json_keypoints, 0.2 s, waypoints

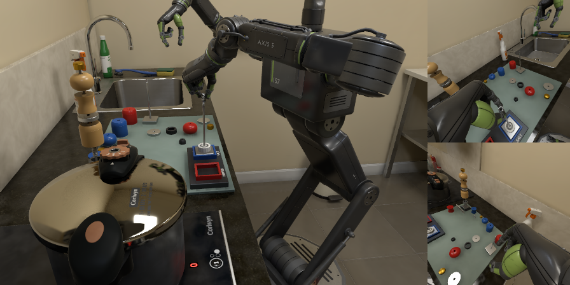R 334 -367 292, -2 36 -93, 100 1 -2, 20, tips 15 22 124, 15 71 126, 7 43 74, -10 40 66, -21 39 60. L 390 11 214, -25 -27 -93, -72 69 -1, 1, tips 15 -36 124, 16 -58 126, 7 -45 63, -10 -43 56, -22 -41 51. Base. Camera 747 791 487, -40 -80 -44, -89 45 0
{"right": {"points": [335.9, -409.7, 404.5, 313.9, -367.0, 292.7, 353.8, -366.7, 292.1], "thumb": [14.6, 22.4, 124.0], "index": [15.3, 71.4, 125.6], "middle": [6.5, 43.3, 73.7], "ring": [-9.8, 40.2, 65.9], "little": [-21.1, 39.1, 59.5]}, "left": {"points": [421.0, 43.3, 325.2, 382.9, 17.9, 213.8, 397.8, 3.5, 213.9], "thumb": [14.9, -35.9, 124.4], "index": [16.1, -58.4, 125.5], "middle": [6.7, -45.0, 62.7], "ring": [-10.4, -42.6, 55.7], "little": [-21.9, -41.4, 50.9]}, "base": [0.0, 0.0, 0.000]}

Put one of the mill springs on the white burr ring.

{"right": {"points": [335.9, -409.8, 404.5, 313.8, -367.1, 292.7, 353.9, -366.7, 292.1], "thumb": [14.8, 21.8, 124.1], "index": [15.2, 71.1, 125.6], "middle": [6.5, 43.3, 73.6], "little": [-21.6, 39.1, 59.6]}, "left": {"points": [421.2, 43.2, 317.4, 383.3, 17.5, 206.0, 397.7, 3.6, 206.1], "thumb": [15.9, -44.4, 121.1], "index": [17.7, -49.8, 122.6], "ring": [-10.7, -42.9, 55.4], "little": [-21.5, -41.4, 50.9]}, "base": [0.2, 0.2, 0.000]}
